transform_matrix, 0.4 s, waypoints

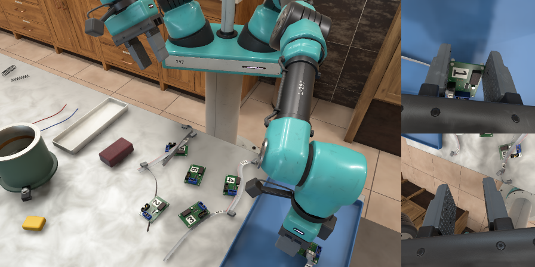R 650 -96 1083, 24 46 -85, -1 -88 -48, 34. L 870 214 846, 5 -14 -99, -92 38 -10, 39. Camera 1184 95 1395, -72 -13 -68, -16 99 -1
right matrix: 0.971 -0.010 0.241 0.650 -0.124 -0.878 0.462 -0.096 0.207 -0.478 -0.853 1.083; gripper: 0.034
left matrix: -0.391 -0.919 0.052 0.870 -0.914 0.382 -0.137 0.214 0.106 -0.101 -0.989 0.846; gripper: 0.039

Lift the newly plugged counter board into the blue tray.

right matrix: 0.972 0.026 0.234 0.649 -0.087 -0.885 0.457 -0.087 0.219 -0.465 -0.858 1.075; gripper: 0.028
left matrix: -0.388 -0.921 0.024 0.867 -0.915 0.383 -0.124 0.219 0.106 -0.070 -0.992 0.824; gripper: 0.026
